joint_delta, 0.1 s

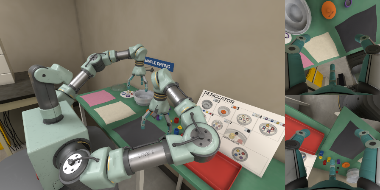R joints 112 41 -78 110 -118 139 112, 411 -189 189, 0 0 -100, 0 100 0, 126, tips 0 -71 147, 62 35 147, -62 35 147. L joints 125 17 -108 59 -103 127 -93, 567 146 242, 0 0 -100, 5 -100 0, 126, tips 0 71 147, 61 -35 147, -61 -35 147. Torso joints 246. Base. Camera -6 -549 616, 59 68 -44, 76 -65 3

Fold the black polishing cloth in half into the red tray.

R490497501503497493508485t500506500i491495500m509495500 L491516517539495487624484t500495500i490506500m510506500 B500500500
